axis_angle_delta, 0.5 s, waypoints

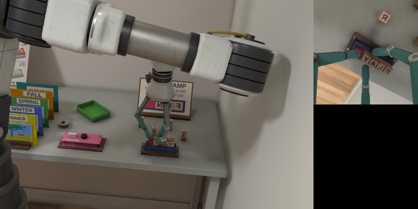R 417 -243 732, -1 2 -100, 52 -85 -2, 28, tips 0 -18 197, 19 10 199, -19 10 199. Base. Camera -390 -747 1358, 75 47 -47, 56 -82 7

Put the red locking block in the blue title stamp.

position: -0.1 0.2 0.6; rotation: -0.94 -0.27 -0.22 1.0; gripper: 3.2; thumb: 0.0 -0.6 0.4; index: 0.0 0.0 0.0; middle: 0.0 0.0 0.0
base: -0.1 0.0 0.0
